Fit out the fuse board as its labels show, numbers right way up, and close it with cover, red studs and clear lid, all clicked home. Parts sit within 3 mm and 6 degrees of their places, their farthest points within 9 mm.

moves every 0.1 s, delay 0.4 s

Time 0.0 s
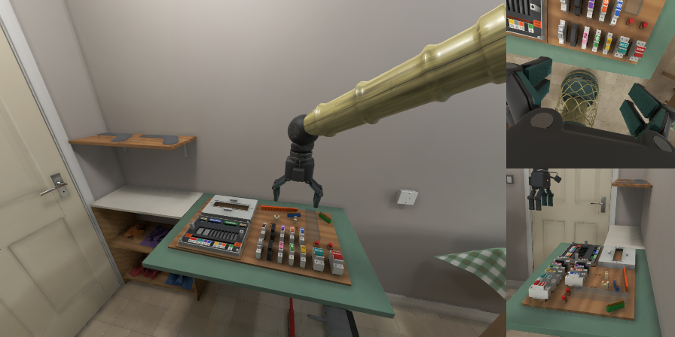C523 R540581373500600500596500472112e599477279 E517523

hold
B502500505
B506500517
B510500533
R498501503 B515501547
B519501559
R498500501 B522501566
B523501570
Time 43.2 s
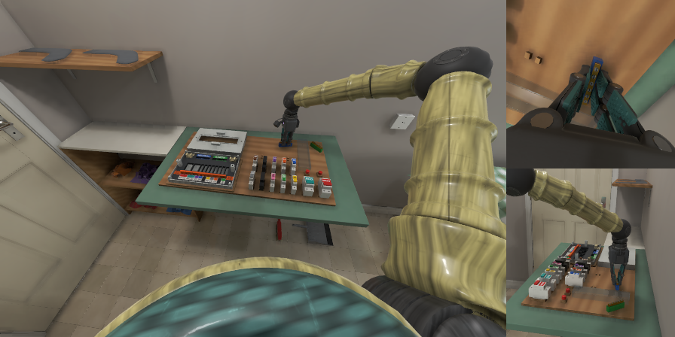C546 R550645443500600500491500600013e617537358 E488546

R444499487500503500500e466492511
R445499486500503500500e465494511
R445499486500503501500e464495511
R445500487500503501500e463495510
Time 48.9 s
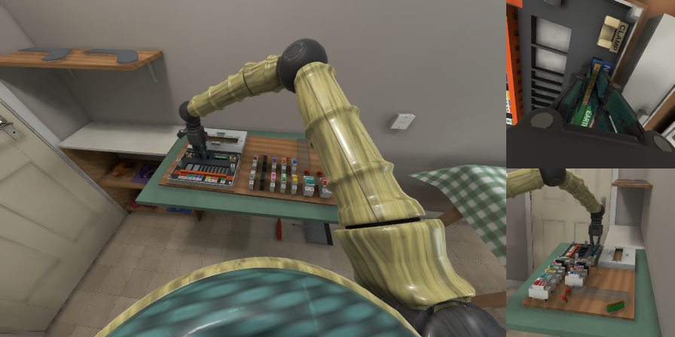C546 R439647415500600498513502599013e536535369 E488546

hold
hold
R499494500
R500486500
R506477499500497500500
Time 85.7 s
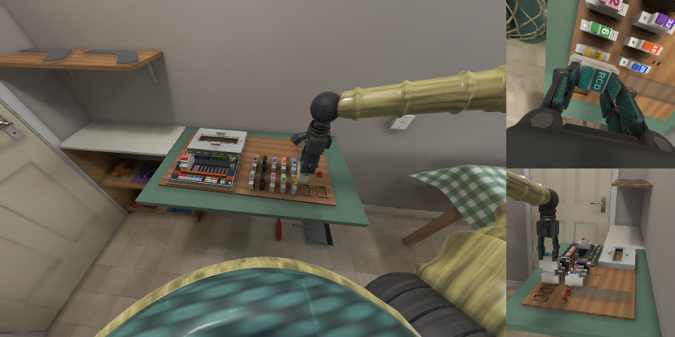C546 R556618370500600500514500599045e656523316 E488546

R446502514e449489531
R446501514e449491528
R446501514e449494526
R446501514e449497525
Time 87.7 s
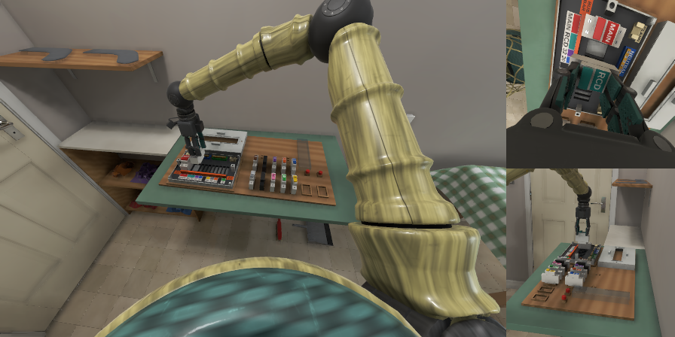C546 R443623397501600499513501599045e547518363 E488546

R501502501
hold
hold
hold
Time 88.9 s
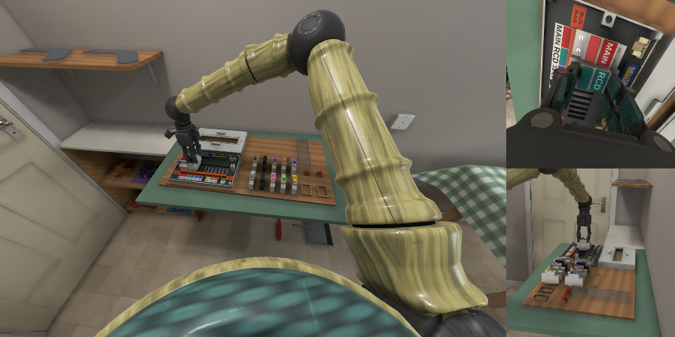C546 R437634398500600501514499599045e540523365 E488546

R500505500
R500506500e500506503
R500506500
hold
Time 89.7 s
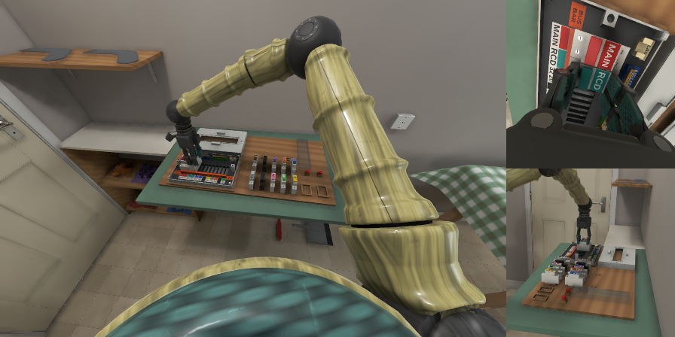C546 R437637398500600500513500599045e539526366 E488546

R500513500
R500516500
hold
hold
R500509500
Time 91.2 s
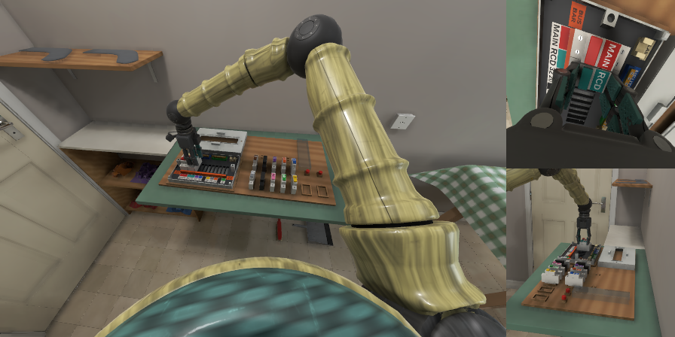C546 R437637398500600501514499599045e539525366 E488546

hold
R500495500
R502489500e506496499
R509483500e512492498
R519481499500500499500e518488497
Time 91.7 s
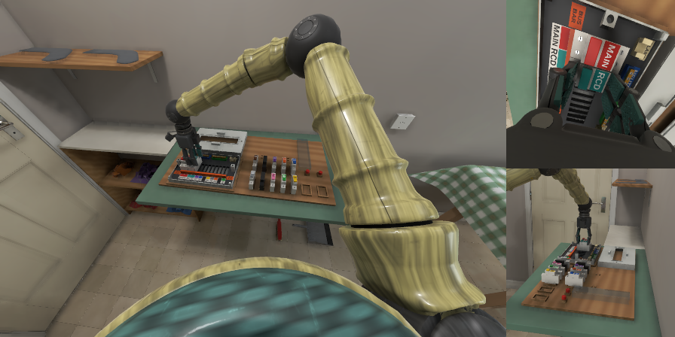C546 R436637398501600501514499599052e538525365 E488546

R534486500500500497500e527486496
R547494500499500496508e533488497
R552499500499500496500e536489497
R553499500499500496500e536490496
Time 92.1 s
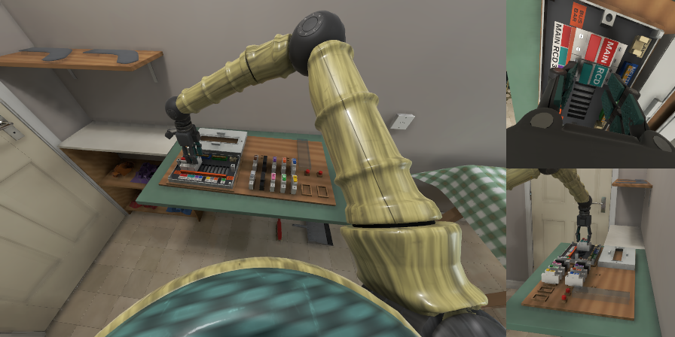C546 R438633398501600501514499599052e541523365 E488546

R553500499499500495500e536491495
R553499499499500495500e535492494
R553499499499500495500e534493493
R553499500499500495500e534493492
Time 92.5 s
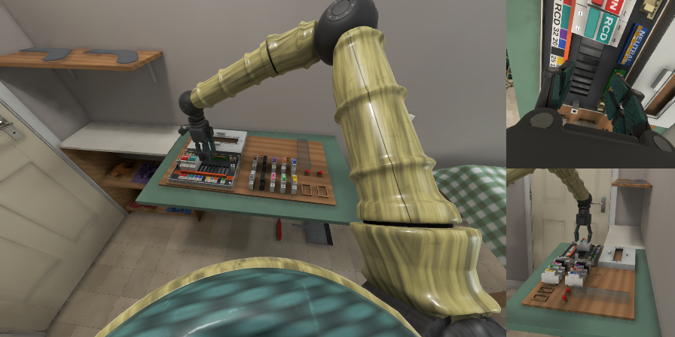C546 R456629398505600500513499599060e554517363 E488546

R553499500499500495500e534494492
R553499500499500495500e534494491
R553499499499500495500e533495490
R553500500499500495500e532496489
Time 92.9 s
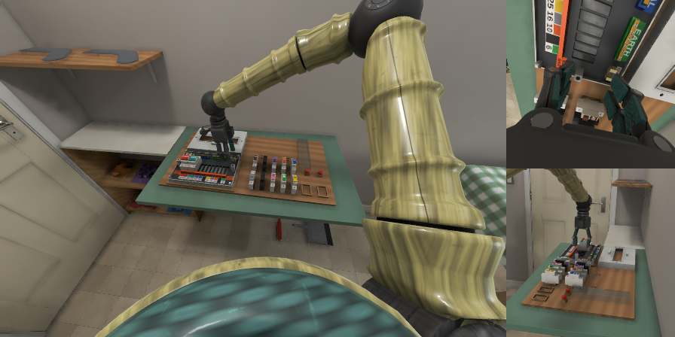C546 R479629398511599499513499599060e570514361 E488546

R552499500499500495500e532497488
R552499499499500495500e532498488
R549499500499500495500e529498488
R544499500499500495500e525498489
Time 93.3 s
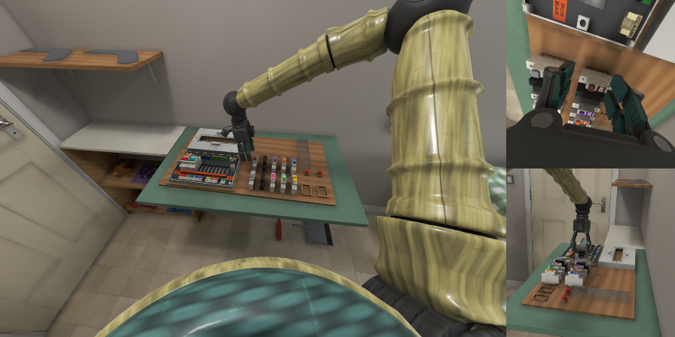C546 R502629398518598498513499599060e586511357 E488546

R533499500
R521499500499500498500
R510500500
R503501501
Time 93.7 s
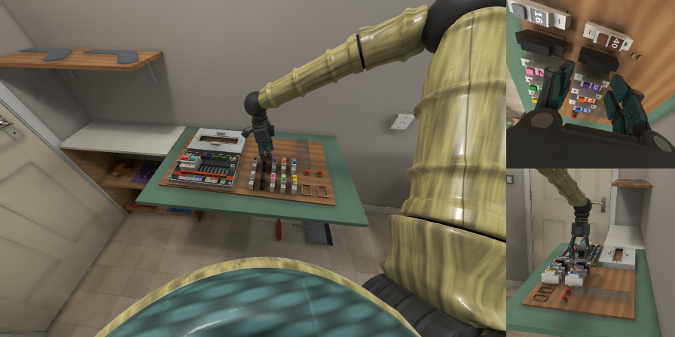C546 R524629399524597497513500599060e600510352 E488546

R500501500
hold
hold
hold
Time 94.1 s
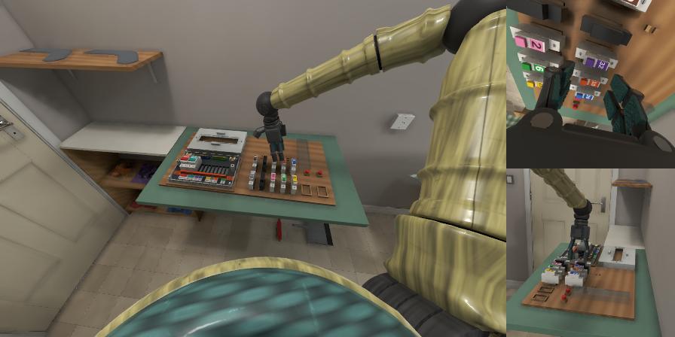C546 R534629399527596496513500599060e607510349 E488546

R500503501
R500506501
R500511501
R500514501
R500514500e498508506
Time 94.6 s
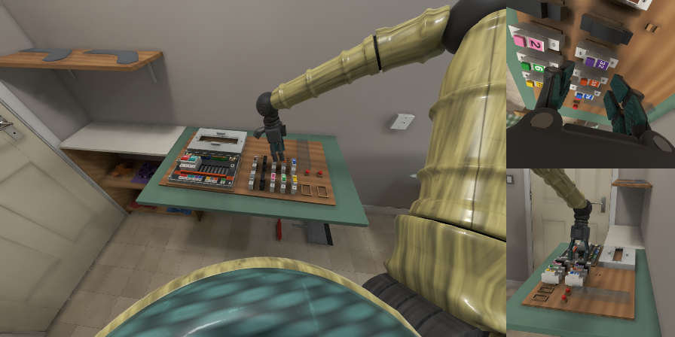C546 R534629399527596496513500599060e606510349 E488546

R500511499e499507504
R500506499e499504502
R499502500e499501501
R499500500501500500460e499500501
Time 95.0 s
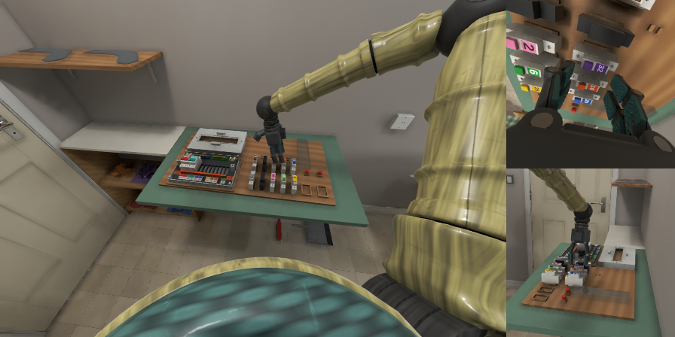C546 R534633399527596496513501599060e605512351 E488546

R500500500501500500460e500500500
R500500499500500500460e500501500
R500500500500500500490
R499500500500500500490
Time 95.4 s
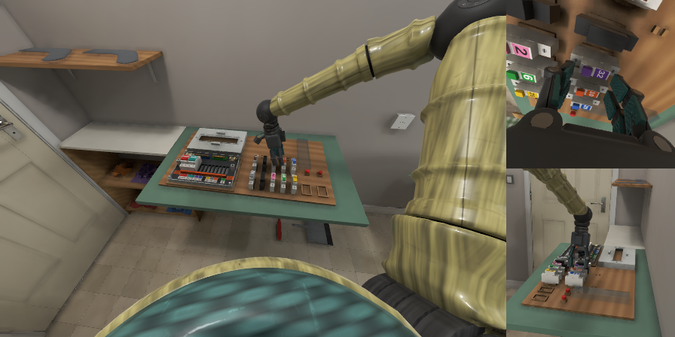C546 R534636399527596496513500599060e605513352 E488546

R499500500500500500490
hold
R500500500
hold
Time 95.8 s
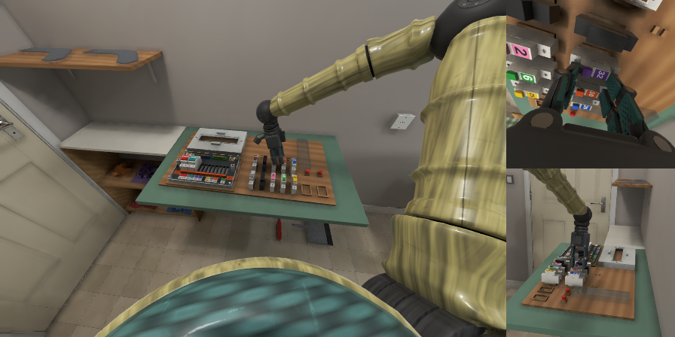C546 R534636399527596497513500599044e605513352 E488546

hold
hold
R500495500
R500488500
R499475499
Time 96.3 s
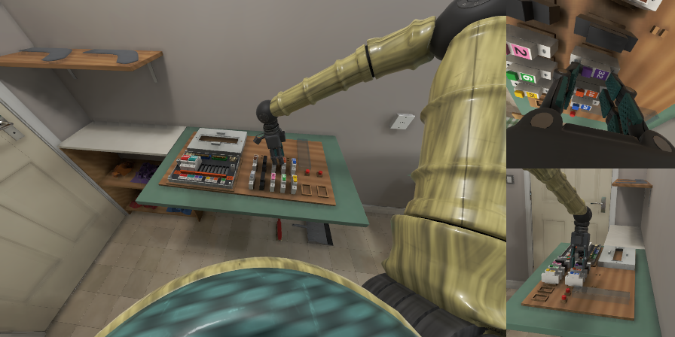C546 R534636399527596497513500599044e605513352 E488546

R498464499e506486488
R492457499e502485488
R483458500e493484491
R468471499e477487501
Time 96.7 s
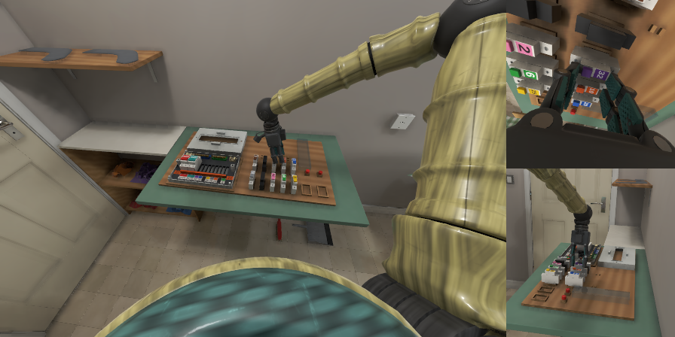C546 R535633399527596496513500599044e605512351 E488546

R454486499e464492510
R448498499e456498515
R447503499e455501515
R448504498e456502514
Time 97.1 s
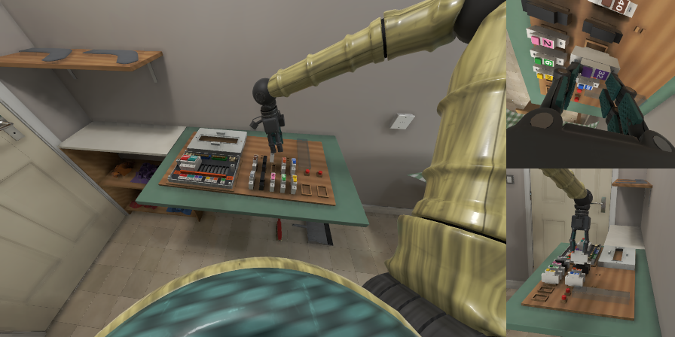C546 R529616399527596497513500599044e606505346 E488546

R449504498e457504513
R448504498e456505512
R447504499e455506511
R448504499e456507509
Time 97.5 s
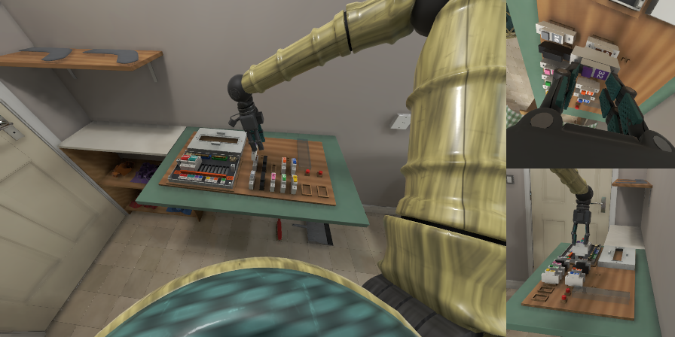C546 R508615398528596496513500599044e588503351 E488546

R449503498e456509507
R449504498e456510506
R448504499e455511505
R448504499500501500500e456512504
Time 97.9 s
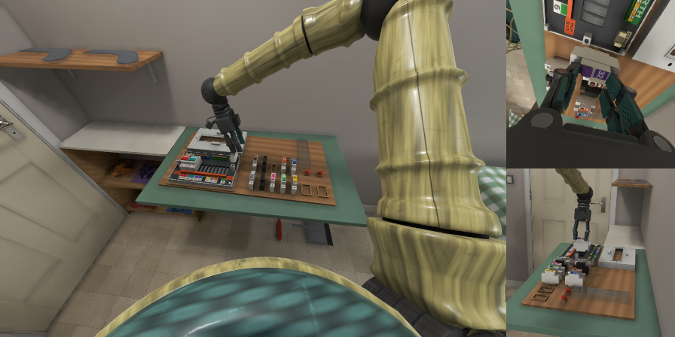C546 R485617397528596496513500599044e569505356 E488546

R451505498e458514503
R463514499
R477524501
R485524502
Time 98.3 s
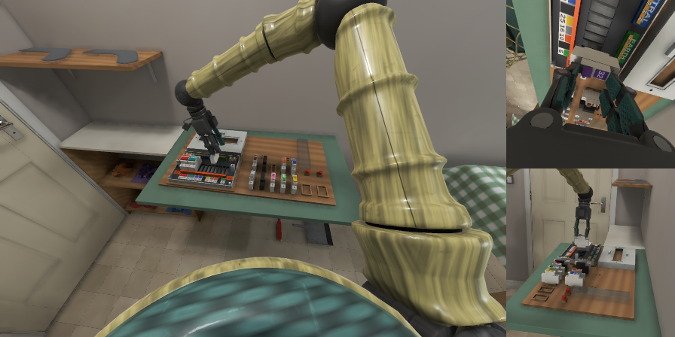C546 R463619397528596496513500599044e549509358 E488546

R488519502
R493511501
R498506500
R501502500
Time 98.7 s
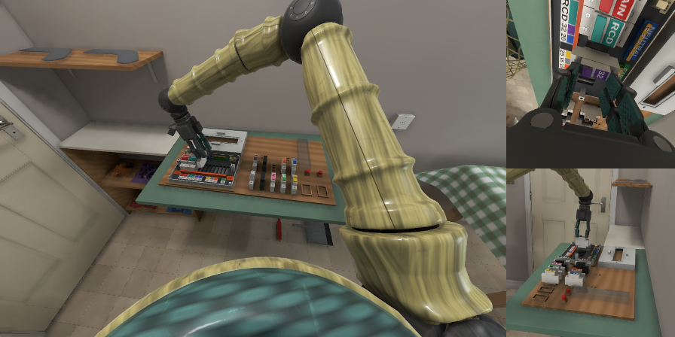C546 R448626396528596496514500599044e534516360 E488546

R501501500
hold
hold
hold
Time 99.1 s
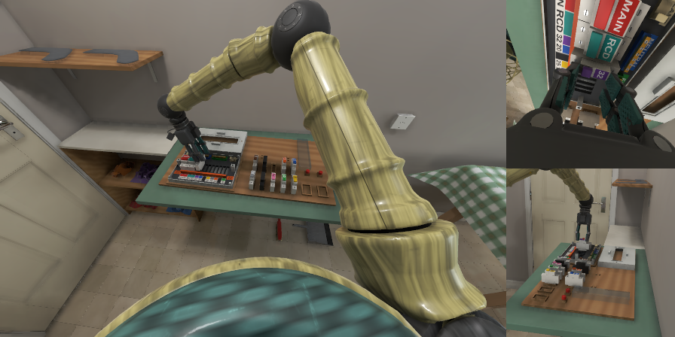C546 R446630397528596496514500599044e530520361 E488546

R497500500501499501500
R495500499e499502501
R496501499
R499501500501500500500
R500502500
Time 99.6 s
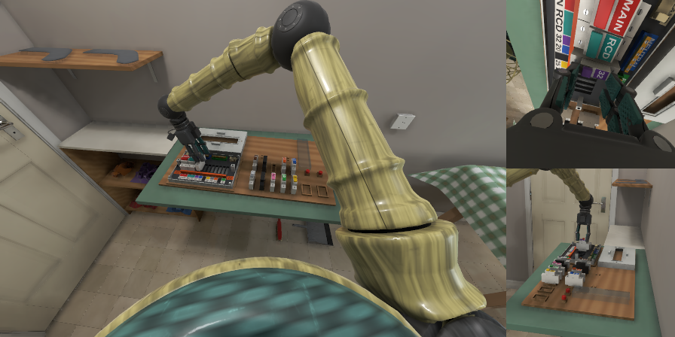C546 R446631397528596496514500599044e530520361 E488546

R500502500
R500504500
R500506500
R500507499
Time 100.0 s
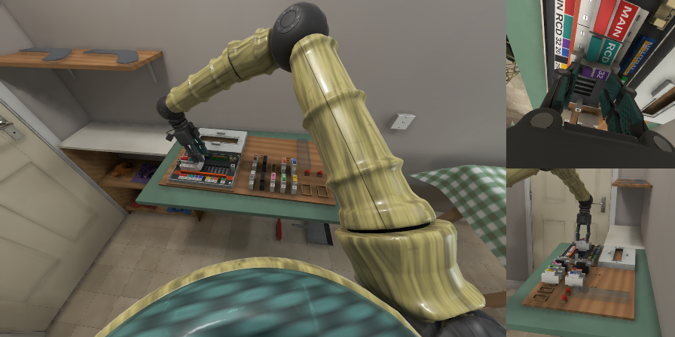C546 R445631397527596497513499599044e529521361 E488546

R500506499
R499503500
hold
R500501500
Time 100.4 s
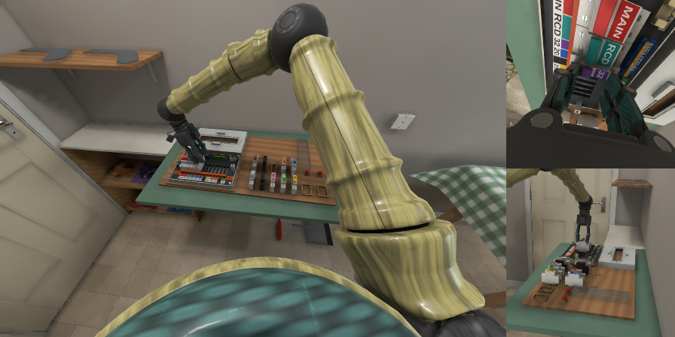C546 R445633397527596498513499599044e529521361 E488546

hold
hold
R500505500
R500509500
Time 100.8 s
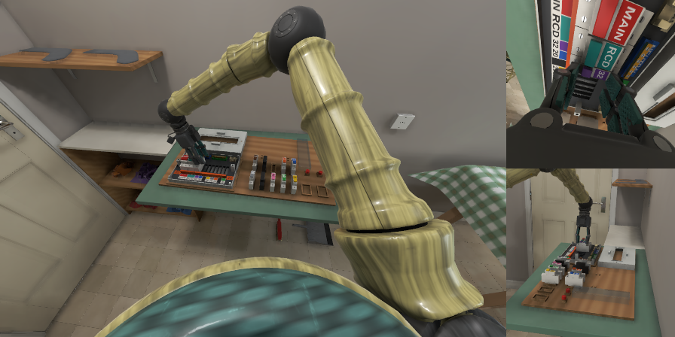C546 R445635397527596498513499599044e528522362 E488546

R500513500
R499516500
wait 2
R499515499
hold
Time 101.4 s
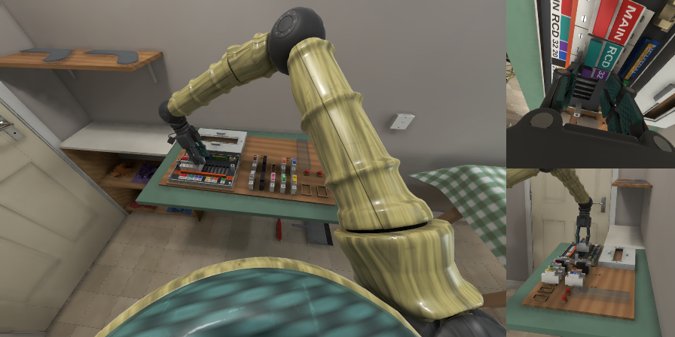C546 R444635397526596498513499599044e528523362 E488546

R499514499
R499509499e499507503
R499504499
R499501499
R500499500
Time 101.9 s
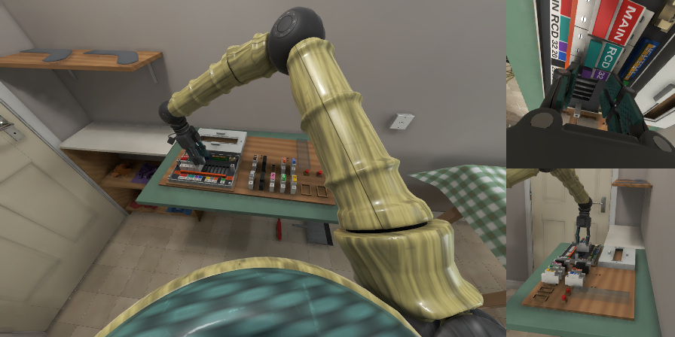C546 R444635398526597498513498599044e527522362 E488546

hold
hold
R499499499499500499510
R499499499499500499508
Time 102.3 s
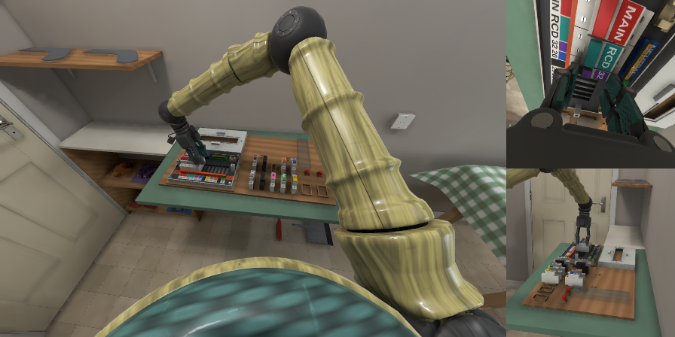C546 R445635397526596498513498599044e529522362 E488546

hold
R500500500
hold
hold
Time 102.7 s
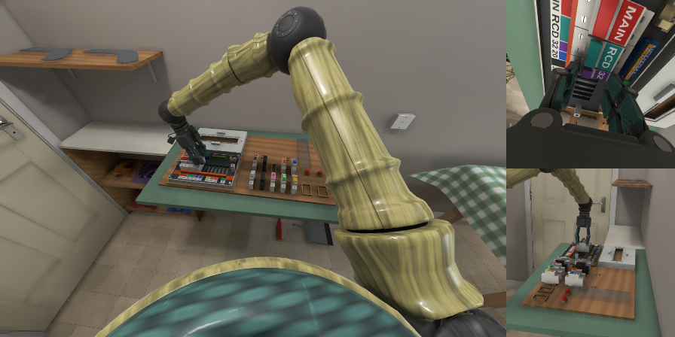C546 R445635397527596498513499599054e528522362 E488546

hold
R500494500
R502488500
R512485499
R524486499
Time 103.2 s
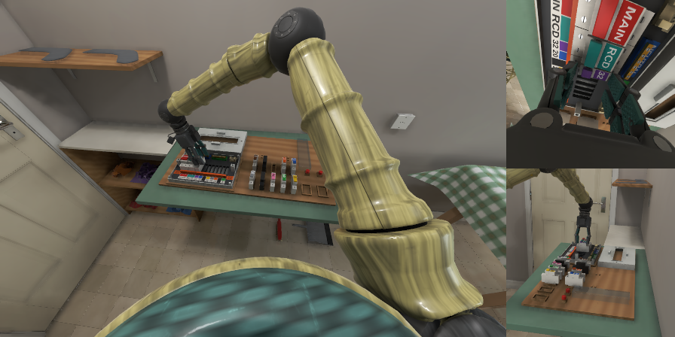C546 R445635397527596497513499599052e528523362 E488546

R539490500e536485500
R549496499500500500508e544487501
R554500499e546488500
R554500499e545489497
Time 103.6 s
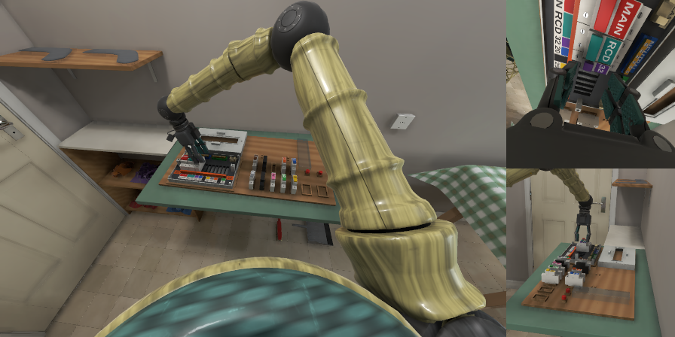C546 R447631397527596497513499599052e531520361 E488546

R553499498e544490496
R553499499e545491495
R553499499e544492494
R553500499e543494492
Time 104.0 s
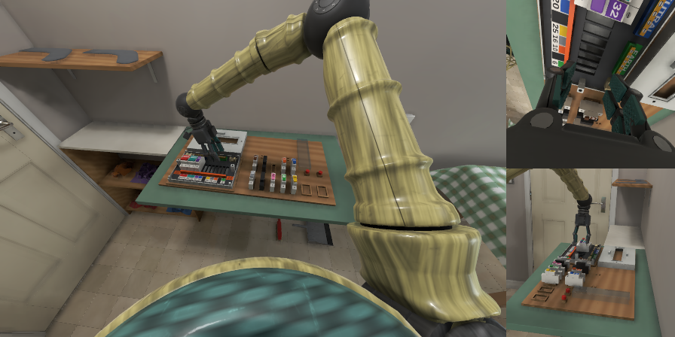C546 R466629397527596498513499599061e548514361 E488546

R552500498e543495490
R553499498499500499500e544496489
R553499498e544497488
R553500499e543498487
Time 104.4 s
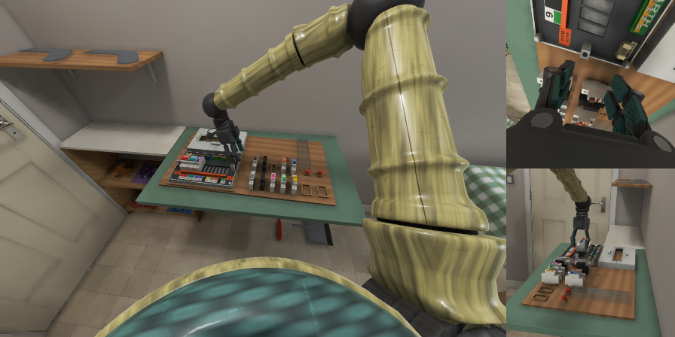C546 R489629397527596498513499599060e568510359 E488546

R553500499e543499485
R553499499e544500483
R553499498e543501482
R553499499e542502481
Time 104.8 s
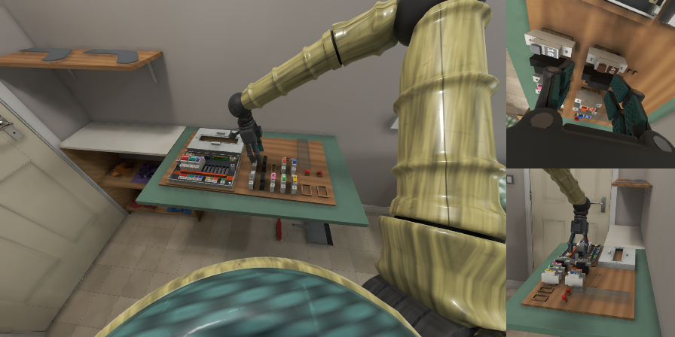C546 R512628396527596497513499599060e587507354 E488546

R549500499e539504481
R543500499e534505482
R533499499
R522499500
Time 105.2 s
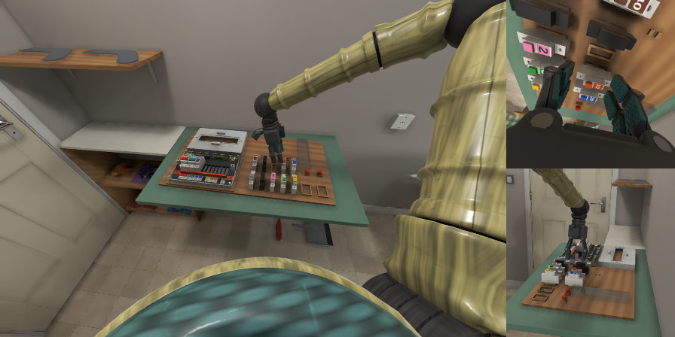C546 R535628396527596497513500599060e607508347 E488546

R510500500
hold
R499501500
hold
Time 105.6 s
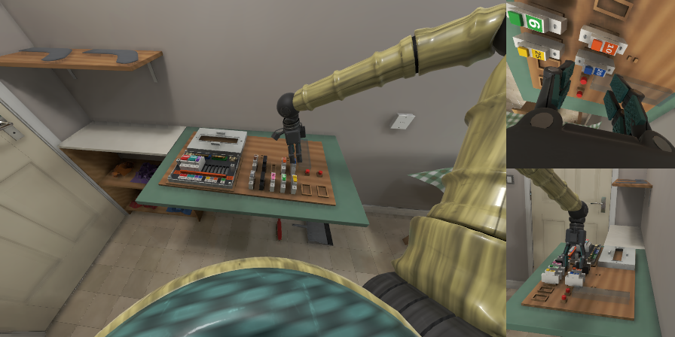C546 R554628396527596497513500599060e622509339 E488546

hold
R500499500
R500500500
R500506500
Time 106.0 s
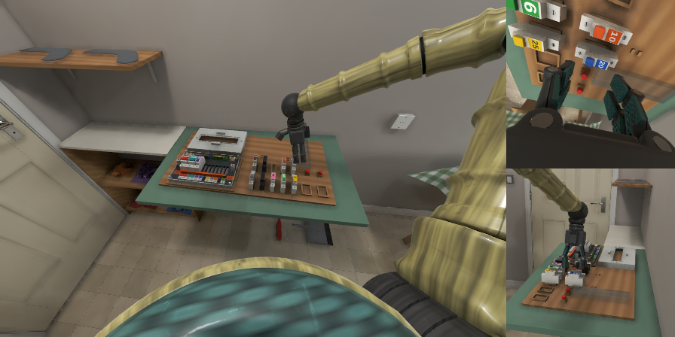C546 R557629396527596497513500599060e624509338 E488546

R500512501
R500516501
R500516500e499509508
R499511499
hold
